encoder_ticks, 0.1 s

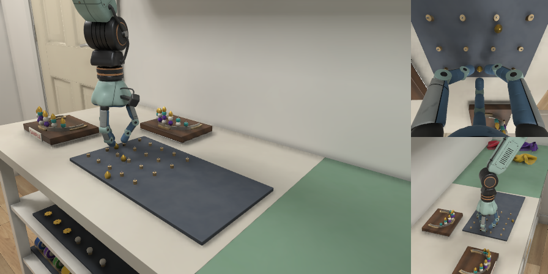R joints -23 39 105 -6 30 -121, 439 197 37, 1 0 -100, -86 51 -1, 23, tips 0 -19 147, 17 9 147, -16 10 147. Torso joints 286. Base. Camera 57 -415 303, 72 60 -35, 65 -76 4
1786,2490,3238,1982,2385,667,23,0,-19,147,17,9,147,-16,10,147,286,0,0,2048

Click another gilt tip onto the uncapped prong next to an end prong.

1787,2503,3238,1980,2371,669,23,0,-19,147,16,9,147,-16,9,147,286,0,0,2048
